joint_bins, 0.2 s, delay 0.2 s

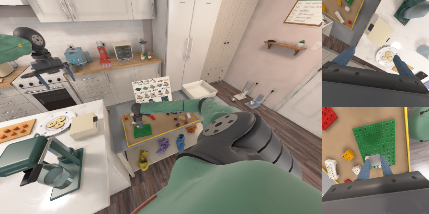R joints 33 54 -55 108 56 -84 -17, 659 -339 81, 1 0 -100, -88 47 -1, 30. L joints 97 18 -89 76 -84 95 -122, 899 -36 533, 0 0 -100, 0 100 0, 110. Torso joints 866. Camera 126 -62 850, 52 -51 -69, -70 -71 1

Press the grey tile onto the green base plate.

126 126 126 128 125 129 131 0 128 128 128 128 128 128 128 255 128
